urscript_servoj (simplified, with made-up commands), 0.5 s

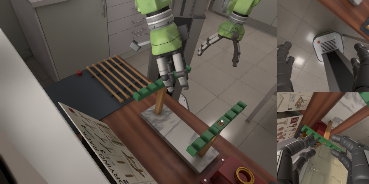R joints 5 -5 93 34 71 -128 -120, 592 -142 327, 32 39 -87, -94 22 -24, 34, tips 18 -25 146, 18 25 147, -18 25 147, -18 -25 146. L joints -19 -63 82 104 119 156 -152, 301 95 213, 6 -13 -99, -30 -95 10, 126, tips 18 74 147, 18 -74 147, -18 -74 147, -18 74 147. Torso joints 750. Base. Camera 947 -265 652, -69 4 -72, 0 100 5
right: servoj([0.0943, -0.0934, 1.6258, 0.5863, 1.2364, -2.2370, -2.0954])
right: rq_move(186)
right: set_thumb([0.018, -0.025, 0.146])
right: set_index([0.018, 0.025, 0.147])
right: set_middle([-0.018, 0.025, 0.147])
right: set_ring([-0.018, -0.025, 0.146])
left: servoj([-0.3351, -1.1062, 1.4252, 1.8090, 2.0777, 2.7256, -2.6614])
left: rq_move(0)
left: set_thumb([0.018, 0.074, 0.147])
left: set_index([0.018, -0.074, 0.147])
left: set_middle([-0.018, -0.074, 0.147])
left: set_ring([-0.018, 0.074, 0.147])
set_torso([0.750])
set_base([0.000, 0.000, 0.0000])

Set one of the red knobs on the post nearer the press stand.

right: servoj([0.2435, -0.2035, 1.6830, 0.5831, 1.3371, -2.2132, -1.8665])
right: set_index([0.018, 0.026, 0.147])
